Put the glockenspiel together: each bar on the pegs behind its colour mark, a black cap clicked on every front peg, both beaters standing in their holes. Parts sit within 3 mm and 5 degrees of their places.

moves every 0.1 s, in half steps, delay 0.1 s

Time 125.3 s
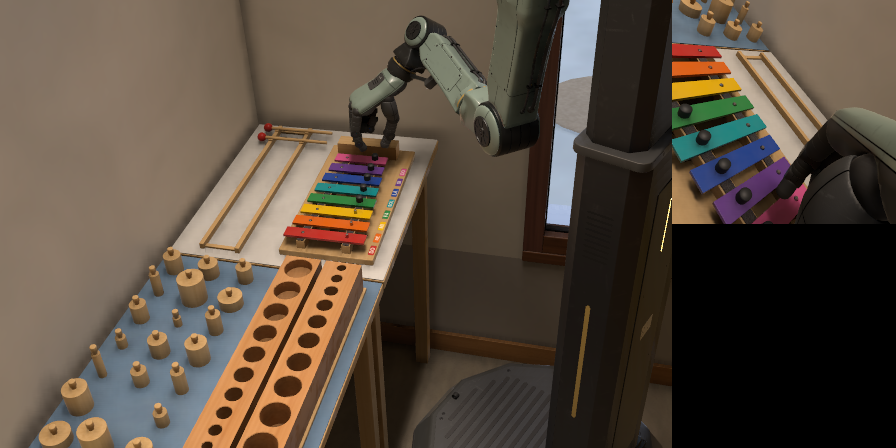C537 R495745650498600500401498485016t520532648i520581650m508553590r487548580e556698580

R511496558500538500500
R512496560502536499500
R511496558502536499500
R510496556503536501500
R509496554503534501500
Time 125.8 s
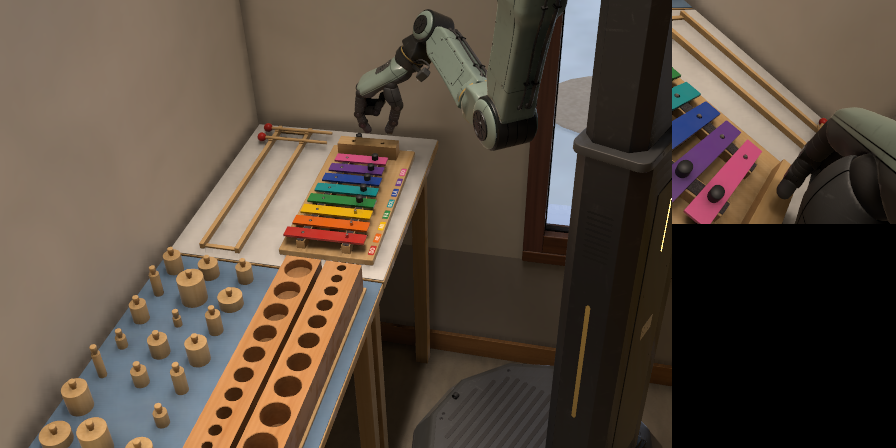C537 R498744666498600500402498520016t520532648i520581650m508553590r487548580e556697584

R507496542502526499500
R506498527500516500500
hold
R501500502502502499500
hold
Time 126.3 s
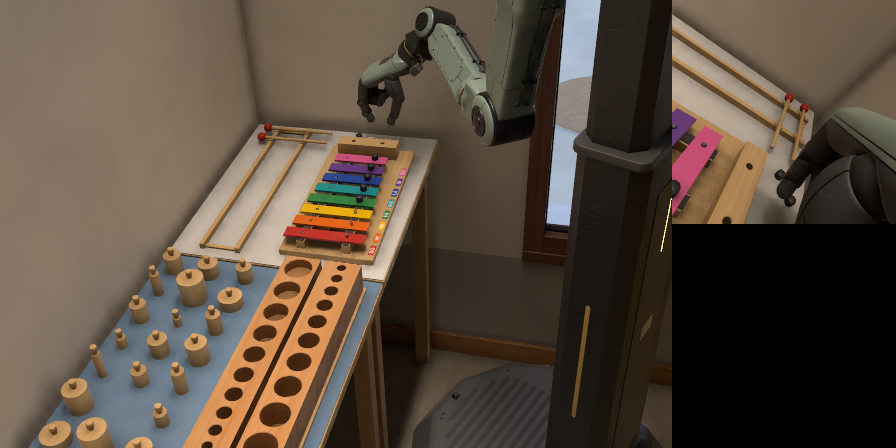C537 R499744674498600500407498537016t520532648i520581650m508553590r487548580e556697586

hold
hold
hold
R496500502500506500500
R495500503500514500500
R490500503500522500500
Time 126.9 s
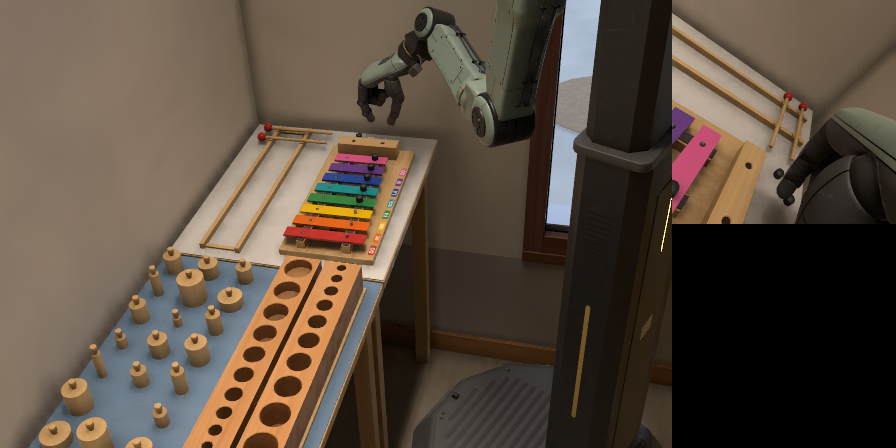C537 R499744675499600501408498539016t520532648i520581650m508553590r487548580e556697586

R487502505501530502500
R486502508501536502500
R486502508500538500500
R485504506502538499500
R485504506502536499500
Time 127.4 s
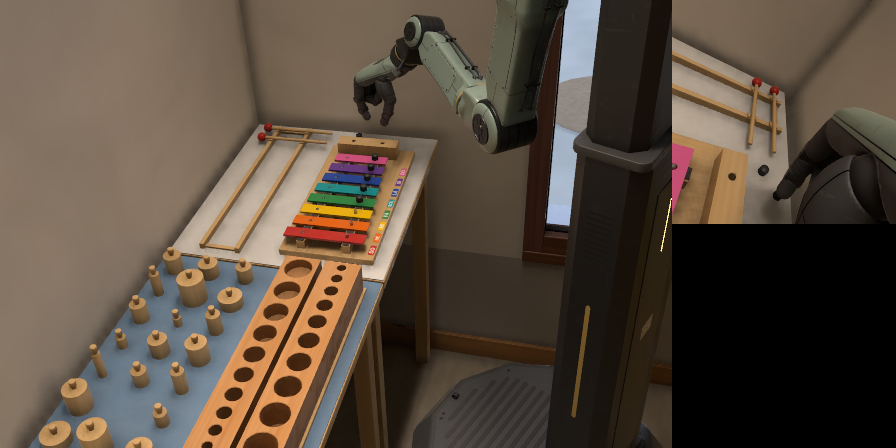C537 R496744676498600501423498564016t520532648i520581650m508553590r487548580e555698581

R485502506500536500500
R486502508500538500500
R486502508502538499500
R485502506502536499500
R485502506500536500500
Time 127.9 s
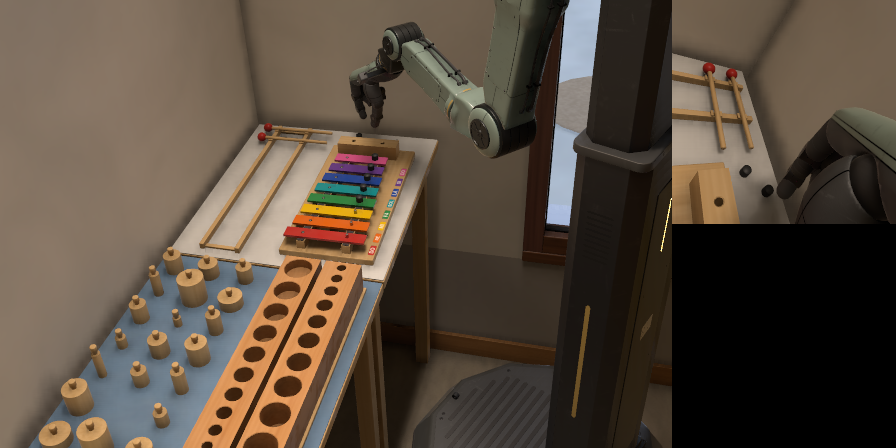C537 R492745678499600501450498587016t520532648i520581650m508553590r487548580e554698579

R484502509500538500500
R484502509500536500500
R485504506500536500500
R485504506502538499500
R486502508502538499500
